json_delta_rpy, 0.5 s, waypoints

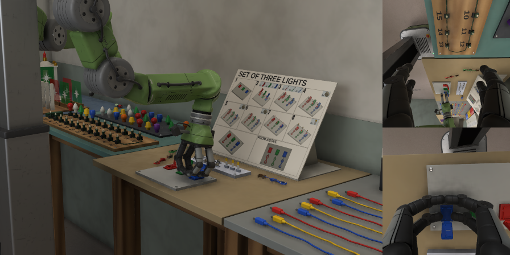R 317 -217 17, -21 2 -98, 10 100 -1, 0, tips 18 -9 130, 18 4 130, -18 16 131, -18 -15 131. L 401 261 200, -6 -37 -93, 99 -14 -1, 126, tips 18 74 147, 18 -74 147, -18 -74 147, -18 74 147. Base. Camera -715 -1334 489, 66 72 -21, 73 -68 0

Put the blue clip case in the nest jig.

{"right": {"position": {"x": 0.3, "y": -1.0, "z": 0.8}, "rotation": {"roll": 0.1, "pitch": -0.3, "yaw": 0.0}, "grip": 0.17, "thumb": {"thumb_x": 0.0, "thumb_y": -11.6, "thumb_z": 0.9}, "index": {"index_x": 0.0, "index_y": 15.5, "index_z": 1.1}, "middle": {"middle_x": 0.0, "middle_y": 3.0, "middle_z": 0.0}, "ring": {"ring_x": 0.0, "ring_y": -4.1, "ring_z": -0.2}}, "left": {"position": {"x": -0.2, "y": -0.8, "z": -0.6}}, "base": {"forward": -0.5, "left": -0.3, "turn_left": 0.0}}
